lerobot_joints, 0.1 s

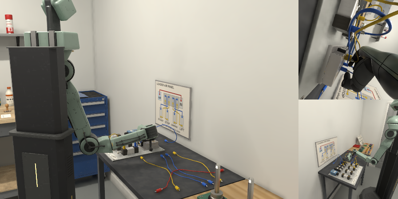R joints 61 11 92 74 -88 -153, 535 -329 72, 91 -24 -35, 26 97 2, 13, tips 23 34 129, 23 79 131, 7 52 90, -14 49 80. Torso joints 668. Base. Camera -1187 -768 651, 95 24 -19, 25 -97 0
{"j1.pos": 60.7, "j2.pos": 10.5, "j3.pos": 91.9, "j4.pos": 73.6, "j5.pos": -88.3, "j6.pos": -153.1, "grip.pos": 11, "thumb_x.pos": 22.6, "thumb_y.pos": 33.7, "thumb_z.pos": 129.1, "index_x.pos": 23.1, "index_y.pos": 79.2, "index_z.pos": 130.6, "middle_x.pos": 7.5, "middle_y.pos": 52.1, "middle_z.pos": 89.5, "ring_x.pos": -13.5, "ring_y.pos": 48.6, "ring_z.pos": 79.6, "t1.pos": 668.3, "forward.pos": 0.0, "left.pos": 0.0, "turn_left.pos": 0.0}

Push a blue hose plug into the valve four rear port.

{"j1.pos": 61.1, "j2.pos": 10.9, "j3.pos": 96.8, "j4.pos": 73.0, "j5.pos": -90.1, "j6.pos": -147.1, "grip.pos": 11, "thumb_x.pos": 22.5, "thumb_y.pos": 33.3, "thumb_z.pos": 128.7, "index_x.pos": 22.9, "index_y.pos": 78.6, "index_z.pos": 130.5, "middle_x.pos": 7.4, "middle_y.pos": 52.6, "middle_z.pos": 90.1, "ring_x.pos": -13.5, "ring_y.pos": 48.6, "ring_z.pos": 79.8, "t1.pos": 668.4, "forward.pos": 0.1, "left.pos": 0.0, "turn_left.pos": 0.0}
